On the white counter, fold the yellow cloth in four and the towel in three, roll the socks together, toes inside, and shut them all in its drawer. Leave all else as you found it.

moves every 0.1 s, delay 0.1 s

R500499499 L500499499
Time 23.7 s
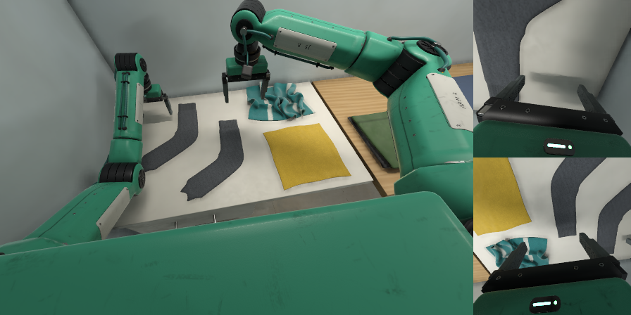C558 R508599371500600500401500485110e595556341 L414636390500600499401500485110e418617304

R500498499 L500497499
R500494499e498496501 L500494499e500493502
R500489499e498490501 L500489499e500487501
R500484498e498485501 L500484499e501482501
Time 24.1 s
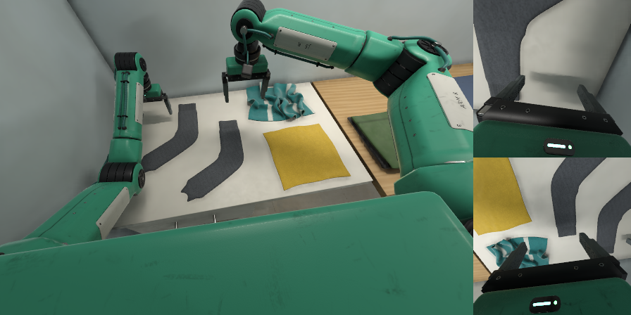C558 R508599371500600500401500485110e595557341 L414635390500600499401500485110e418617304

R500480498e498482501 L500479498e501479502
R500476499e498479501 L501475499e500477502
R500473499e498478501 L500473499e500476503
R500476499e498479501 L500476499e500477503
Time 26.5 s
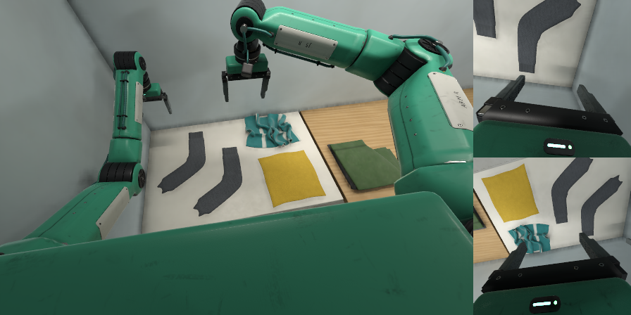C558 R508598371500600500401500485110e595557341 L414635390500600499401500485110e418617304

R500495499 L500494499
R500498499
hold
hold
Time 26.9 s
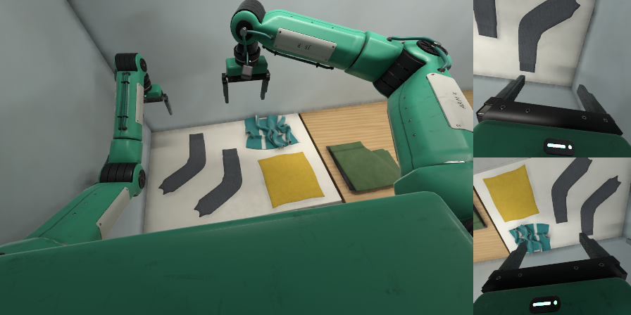C558 R508599371500600500401500485110e595556341 L414636390500600499401500485110e419617303

hold
B500499500
B499492501
B497480503
B495467505
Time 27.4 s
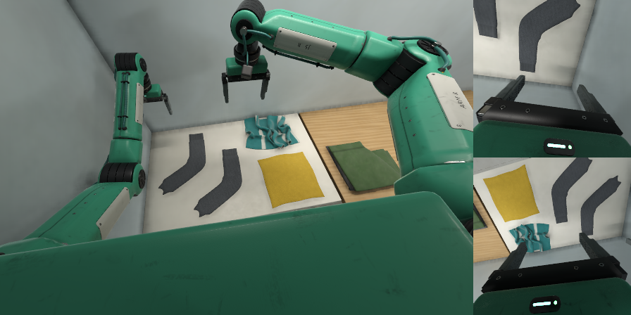C558 R509599371500600500401500485110e597556341 L415636390500600499401500485110e420617304

B493457506
B492448507
B491442508
B491439509
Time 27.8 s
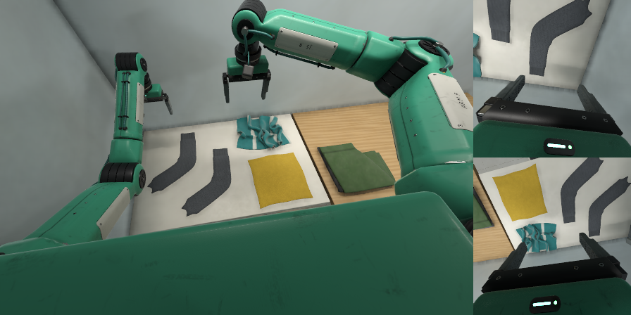C558 R509599371500600500401500485110e597556341 L415635390500600499401500485110e419617304

B491439509
B491439508
B492444507
B493452506
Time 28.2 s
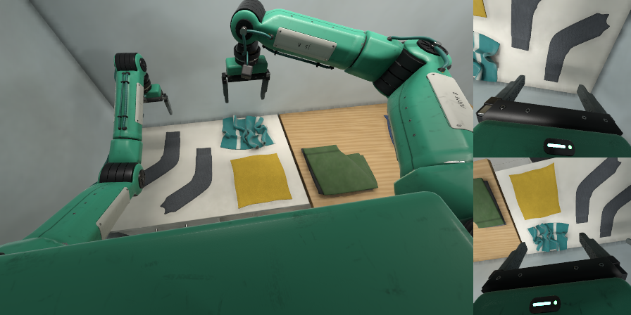C558 R508599371500600500401500485110e596556341 L414636390500600499401500485110e419617303

B494461505
B496472504
B498484503
hold
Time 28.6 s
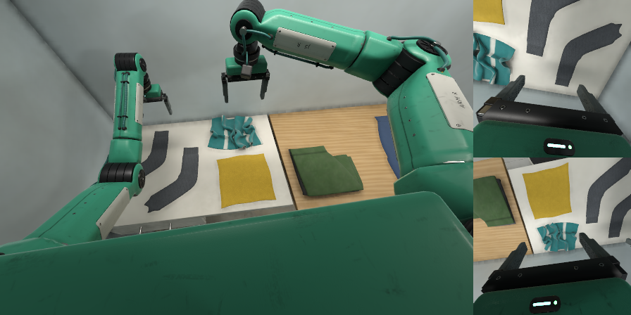C558 R507599371500600500401500485110e593556341 L413635390499600499401499485110e416617304

hold
hold
hold
hold
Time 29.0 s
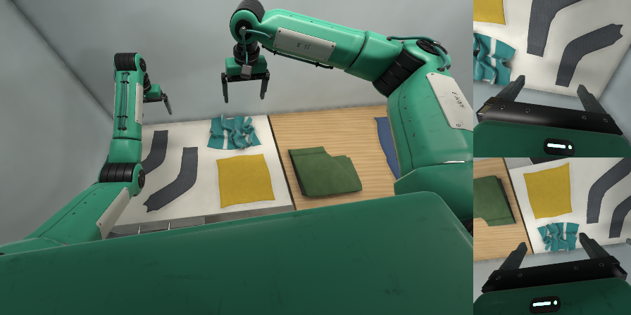C558 R508599371500600500401500485110e596556341 L414636390500600499401500485110e419617303

hold
hold
hold
hold
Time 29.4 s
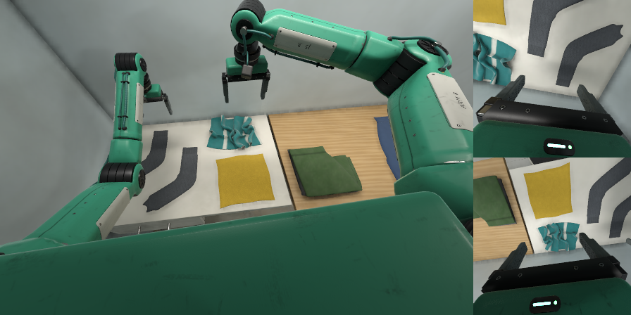C558 R508599371500600500401500485110e595556341 L414635390500600499401499485110e418617303

R499499498500500501500
R495501496499500503500
R490502494497500505500
R483503491496500508500
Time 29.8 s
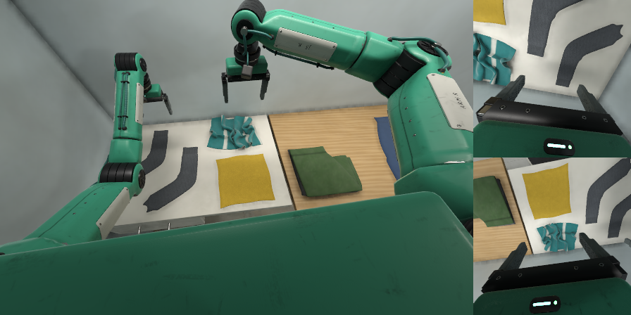C558 R507599370498600500401498485110e596557341 L414636390500600499401500485110e419617304

R476504488494500511500
R471504485493500514500e497514500
R466502483491501518500e496515500
R462499481489503520500e496521499
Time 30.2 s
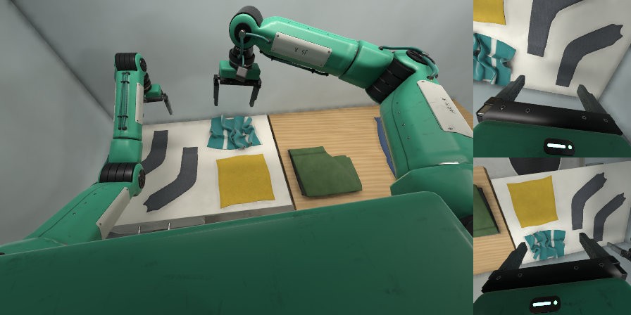C558 R497602366482598491403481486110e594562341 L414636390500600499401500485110e419617303

R459496480487504523500e496525498
R456490480486505526500e495528497
R455484481484507527500e494530496
R455477484482509529500e494533494
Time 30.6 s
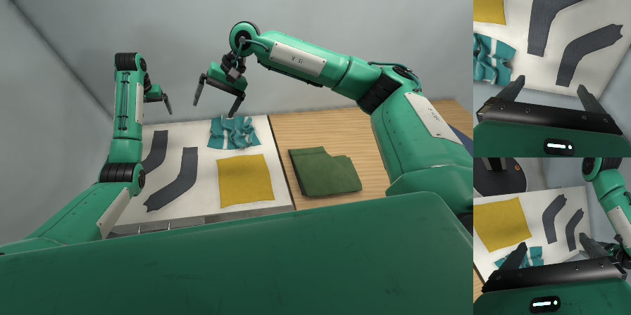C558 R479600358450583476415448498110e593571340 L414636390500600499401500485110e419617304

R458470490480511530500e494536492
R463464497477514531500e494537490
R469461507474517532500e494539488
R478460517473519532500e494541485
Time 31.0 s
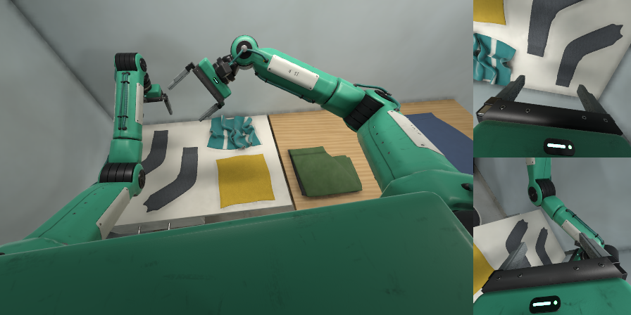C558 R461588354416544467447421530110e591586337 L414636390500600499401500485110e419617303

R487464526474521530500e495541482
R496472532476523528500e495540480
R504483535478524525500e495540478
R512493539478526522500e495540476
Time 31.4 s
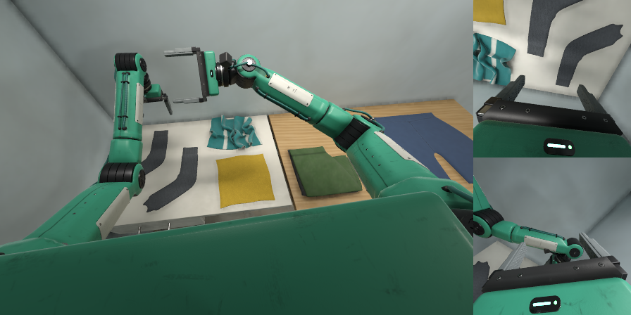C558 R454573364401493489497427568110e589602330 L414636390500600499401500485110e419617303

R519503543477527520500e495539474
R527515545475528517500
R535529545473529513500
R541542541472530511500e495535467
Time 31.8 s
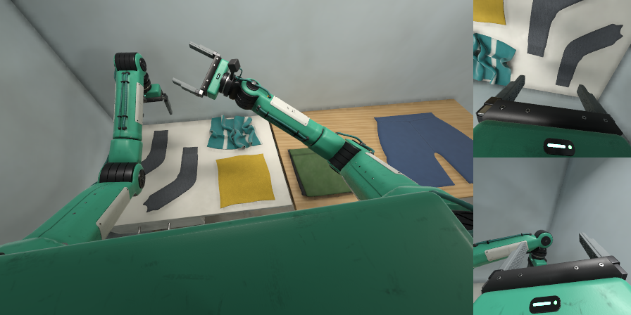C558 R462574383411469535545460580110e589617319 L414635390500600499401500485110e419617304

R545554535471530508500e493536464
R547566526469528505500e494532464
R550575516468527502500e496528464
R550580505468525500500e496525464
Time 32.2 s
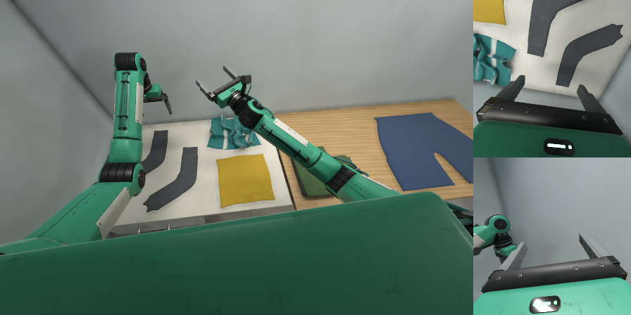C558 R481597399440485578579500561110e588631305 L414635390500600499401500485110e419617304

R549584493467523498500e497522465
R548584486466522498500e496518469
R548579489465524503500e492513479
R548573499463529512500e485507493
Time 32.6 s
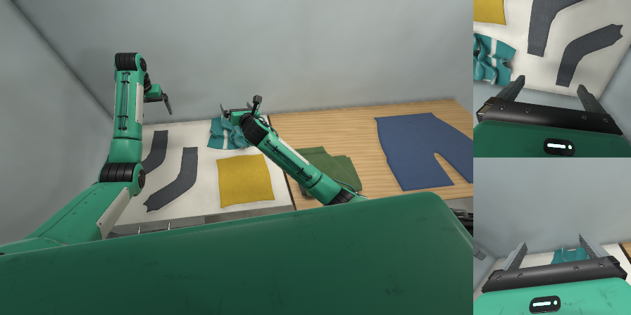C558 R502633398470528591595521525110e588641290 L414635390500600499401500485110e418617304

R546566506462534518500e480502506
R540559502464536520500e478499512
R532552493467536518500e479498513
R524543485470533515500e480498513
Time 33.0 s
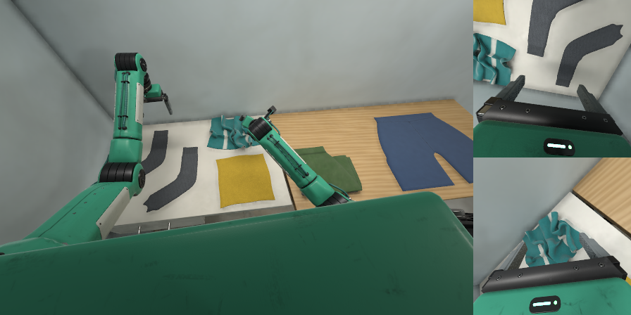C558 R522663399497571570583541463110e581643289 L414636390500600499401500485110e419616304

R518536479472530513500e481497511
R512529477474527510500e483497511
R506522477477523508500e485497511
R503517478480520507500e487497509
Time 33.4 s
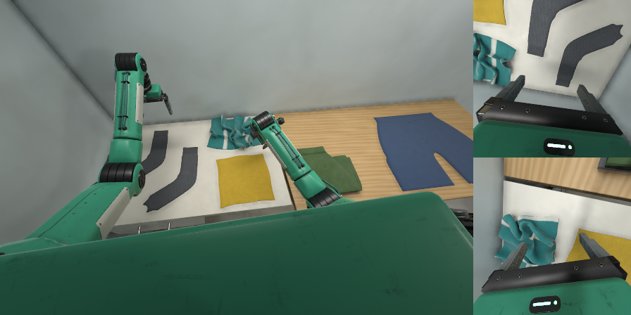C558 R530680391504594534547528416110e574642292 L414636390500600499401500485110e418617304

R501512480483517505500e489496507
R501508483486513503500e491497507
R500505486490509502500e493498506
R499503490493506502500
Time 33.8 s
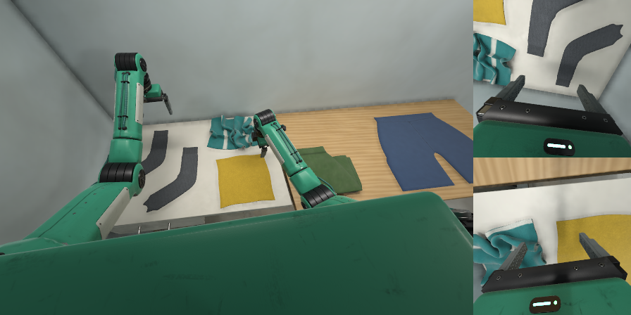C558 R531686383501600507521506402110e569641295 L414636390500600499401500485110e419617304

R499501495496503501500
hold
hold
R501499499
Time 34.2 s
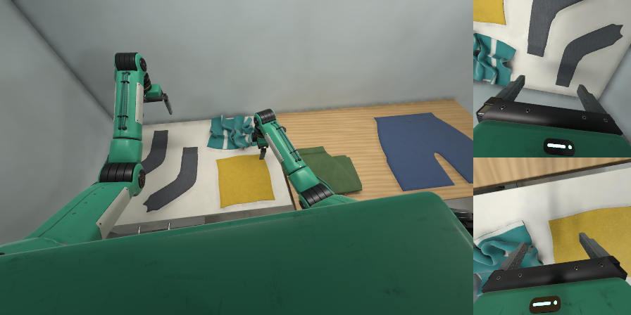C558 R531687381500600500515500401110e568641295 L414635390500600499401500485110e419617304

hold
hold
R502498498
hold
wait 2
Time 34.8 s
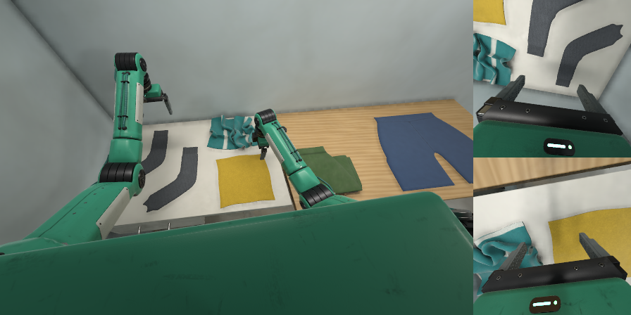C558 R531687380500600500516500401110e568641295 L414635390500600499401500485110e419617304

L501499499
L505502500500503500500
L514507501501510501500
R500499499 L526514503502518502500e503502499
L538522503502525502500e503503498
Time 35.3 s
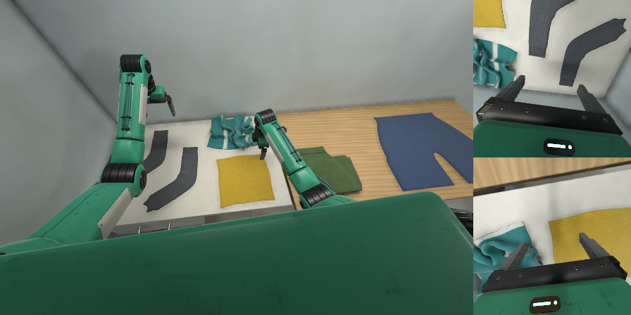C558 R531687380500600500516500401110e569641295 L419638391499600500400499495110e420617304

L548530501501532502500e505505497
L556537497501537502500e508507496
L562543492501541502500e508508495
L565547485500543501500e508508494
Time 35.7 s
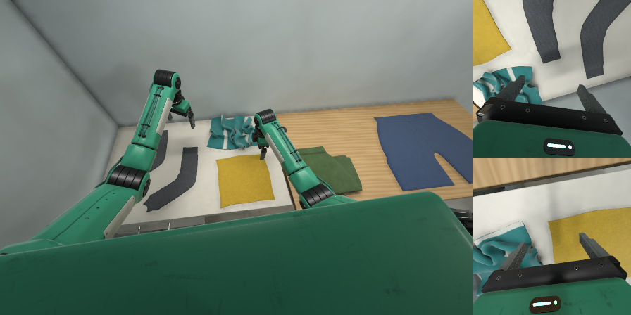C558 R531687380500600500516500401110e568641295 L440653392496600503410495544110e421620301

L564550478499543499500e509509494
L559549472498540498500e508509494
L552546469498536498500e507508494
L543540469498530498500e507506495
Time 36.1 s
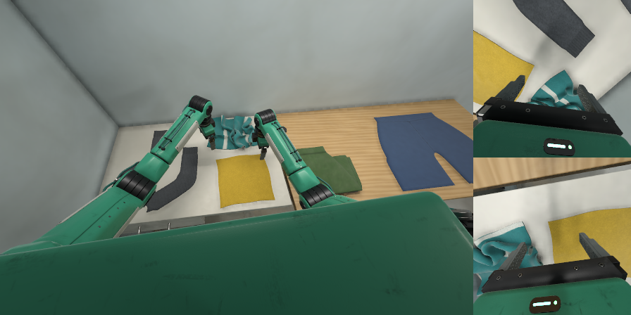C558 R531687380500600500516500401110e568641295 L467674382497600503453496588110e424624298

L533531473498524498500e506505496
L522522480498517498500e504503498
L512512488499509499500
hold
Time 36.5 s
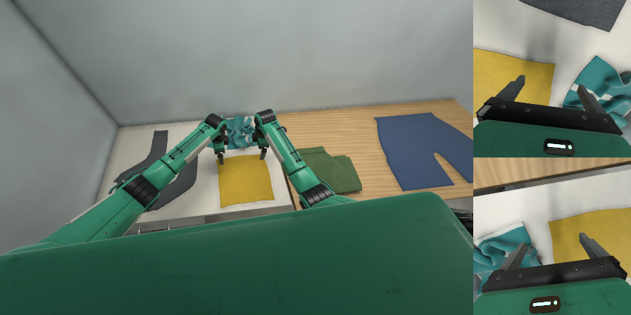C558 R531687380500600500516500401110e568641295 L479687373500600500484500599110e426627296

hold
hold
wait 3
L499498498
hold
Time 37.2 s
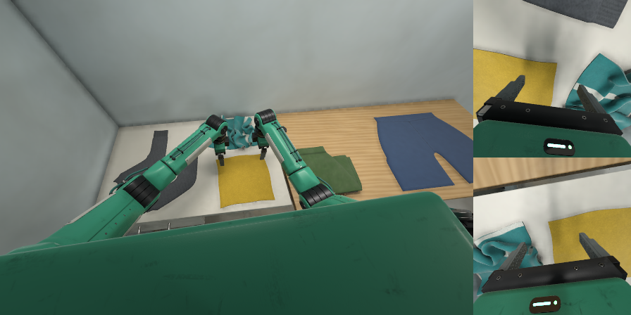C558 R531687380500600500516500401110e568641295 L480687372500600500485500599110e427627296

hold
R500505499500500500484 L500504499500500500484
R500512499500500500460 L500511499500500500460
R499519498500501500460 L501520499500500499460
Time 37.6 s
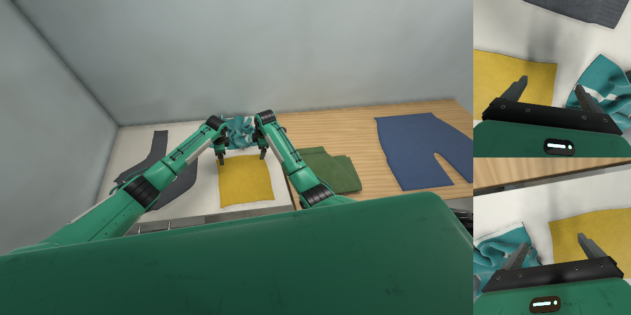C558 R531689380500600500516500401093e568641295 L480689372500600500484500599089e427627296

R499524499501501500461 L500525499500500499465
R499521499 L500521498
R499515499 L500514498
R499507499 L500507499
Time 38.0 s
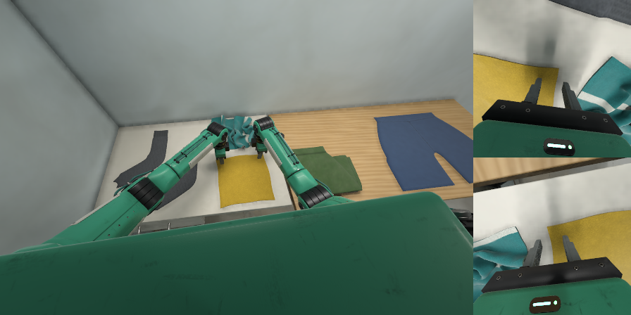C558 R531698380500600500515500401044e567642294 L480698372500600499484501599043e429628294

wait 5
R499499499
hold
hold
hold
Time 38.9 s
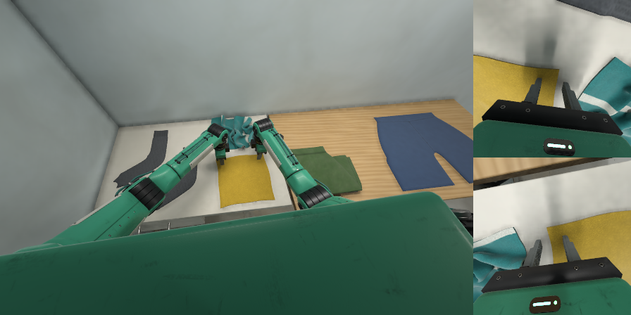C558 R530700380500600500515500401044e567642294 L480700372501600500485500599043e430629294

R500500498 L498501499
R500503496499499500500 L496504500501501501500
R500505496 L496506501
R500504498500500500500 L498504500
R500504499 L499504500
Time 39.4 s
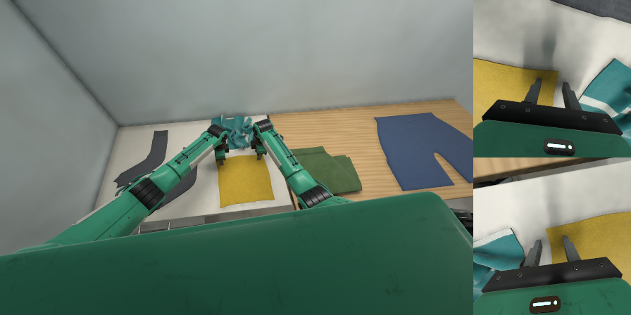C558 R530701380500600499516499401043e567642294 L479701373500600500486500599043e430629295

R500503499 L499503500
R500503497500500500489 L499502498501500500489
R500502495 L499502496
R501502492500500500480 L499502494501499500488
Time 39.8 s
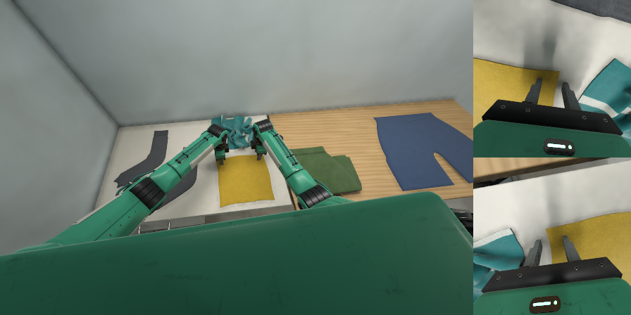C558 R530701380500600499515500401043e567642294 L479701373500600500486500599042e430629295

R501502492 L500502492
R501502493501500500490 L500502492500500500490
R501502492 L500502492
R502503492500500500494 L500503493500500501495
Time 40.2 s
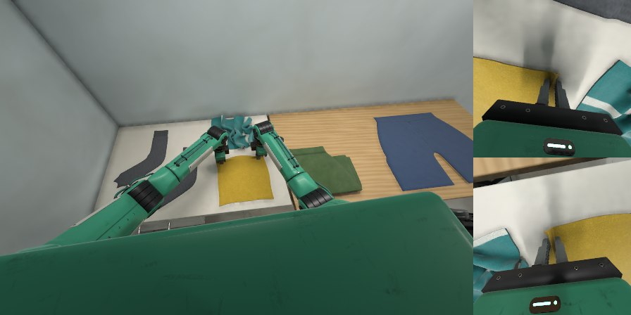C558 R530701377500600500516500401012e568643292 L479701370500600500485500599011e429630293

R502502493500500500494 L500502493500500501495
R501502494 L500502494500500500500
R501503495
L499502496
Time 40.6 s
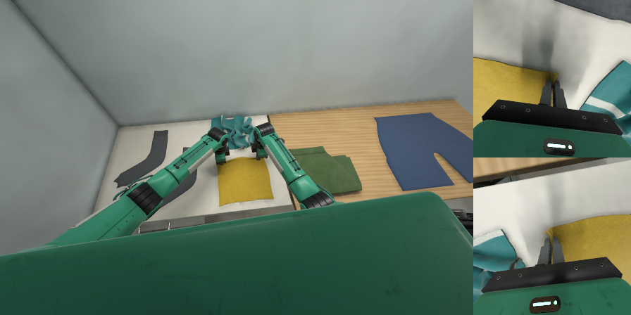C558 R531701375499600500515500401005e569644289 L480701368500600501485499599005e428631292

R501503497499500500490 L499502497500500500490
hold
hold
R501496493501500499500 L500496494
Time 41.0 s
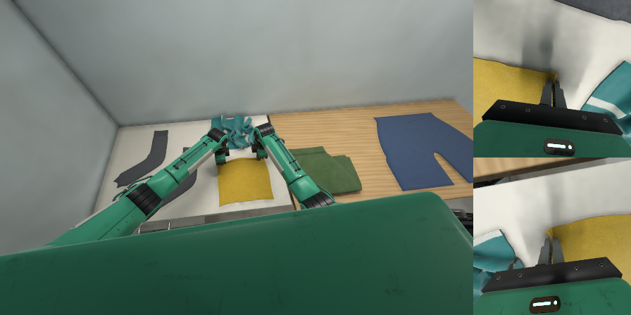C558 R531701375499600500515500401004e569644289 L480701368500600501485499599004e428631291

R502488488 L501488488501500500500
R502477482503500500500 L502476480503500500500
R503469475504500501500 L502467474504500501500
R504469470506500501500 L503467469505500501500
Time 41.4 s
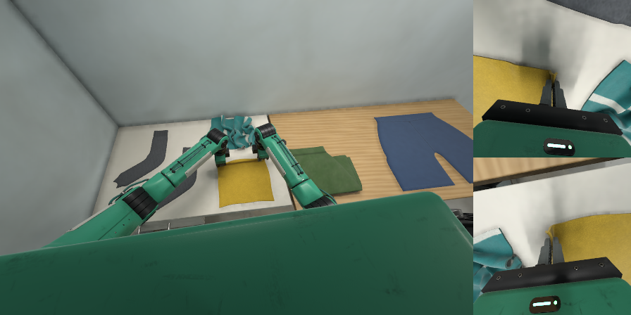C558 R531696370500600502515502401004e572646284 L480696363500600503485497599004e423633287

R504472468508500501500 L504471467507500501500
R504477466509500501500 L504477465509500502500
R504482464511500501500e516507458 L504482462511500502500
R504490462512500501500 L504490460512499502500
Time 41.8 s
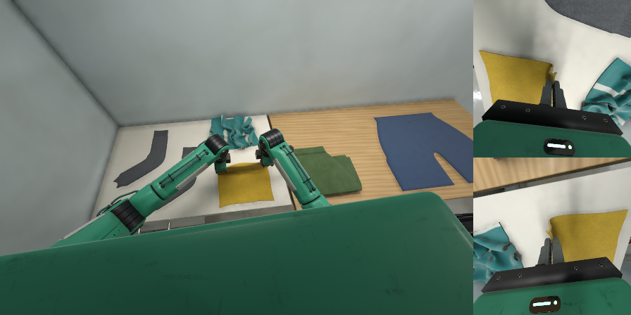C558 R533685359498599512515512402004e580650270 L482684351498599512486488598004e415637279

R505498461513500502500 L504498459513500502500
R505508461513500502500 L504507460513500502500
R505515464513500502500 L504515463512500502500
R503518470511500502500 L504519469510500502500
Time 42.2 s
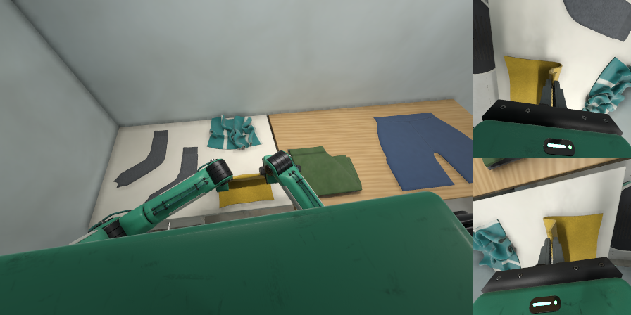C558 R535683341495595532515532406004e589650248 L484682333495594532486467593004e408642267

R503519475509500501500 L503521474508500501500
R503522479507500501500e506492465 L502523478507500501500
R502522481506500501510e504493470 L501523481507500501510
R501517485505500500503 L501517484505500501503
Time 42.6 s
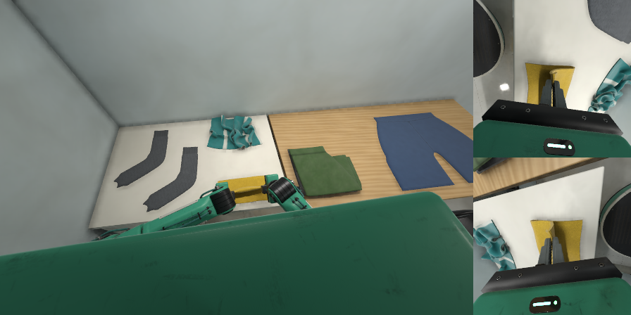C558 R536692329493589544514545412004e595647230 L485692321493589544487455588004e406645256

R501509490504500500514 L501510489503500500508
R501502495 L501503495
R501498497500500500514 L500498497500500500524
R500496498 L501496497
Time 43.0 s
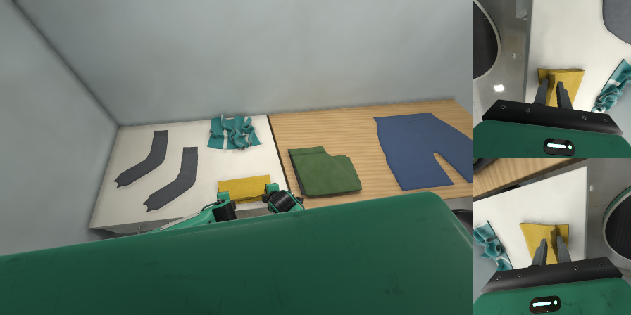C558 R537697325493587549514550414021e596645223 L486697317492587549487450586020e406646251

R500494496 L501494496
R501487491497500500500 L501487492497500500500
R502480486494501499500 L500479487494499499500
R503476487490507500500 L495473486493496497500
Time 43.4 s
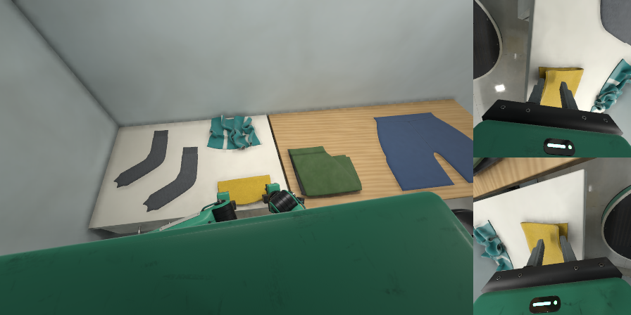C558 R537694323493588547514548413034e597644222 L486694315492588547487452587033e406646251

R503477490488514502505 L488472489493492495500
R502486498489520504500 L481479497495488494500
R501496505490525505504 L477488505497486494500
R502502509491527505500e457511506 L476494509499485494500
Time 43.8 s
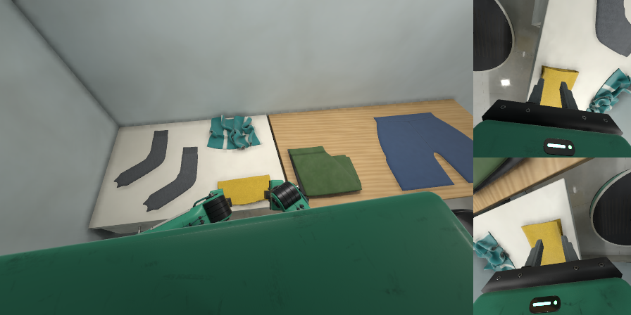C558 R539685320498594534495534406039e590647223 L482683311494592538474462589033e403646249

R502503510492527505503 L476495510500485494500
R501504510493527505500 L476495509500485494500
R501503510493527505500 L477495509500485495500
R501503509492526506500 L477496509500485495500
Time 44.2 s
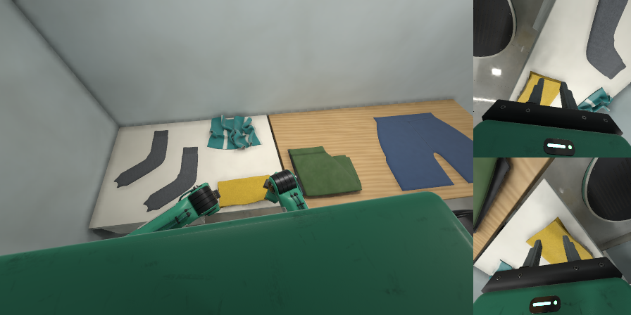C558 R540687324501597522455520413044e572651227 L471681315495593536451467581033e398644244

R501503509492526506505 L477496509501485494500e489496493
R501503510493526505500 L476495509501485494500e489496493
R501503510493527505503 L475495509500485494500
R500504510493527505500 L473495510500483494500
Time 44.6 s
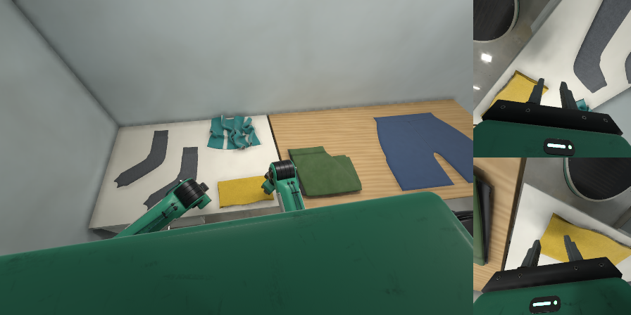C558 R540688328499599511423506436049e557653233 L461679319495594535431471567033e394643240

R500504510493525505500 L469494512500481494504
R500505509493522504500e487500519 L464493512500478492500
R500506508494519504500e496500517 L459493512500475491505
R501507506496514503500e497500511 L457493511499474492500
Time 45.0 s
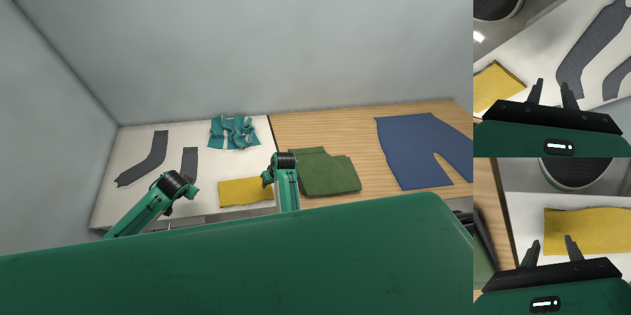C558 R540691333493600501405494470052e547653241 L447677324495594533412480544037e391642235

R501508502498508501503e496500505 L457493510498473492504
R501508501 L457493510498473492500
R501507500 L457494509499473492505
R501507499 L457494509499473492500
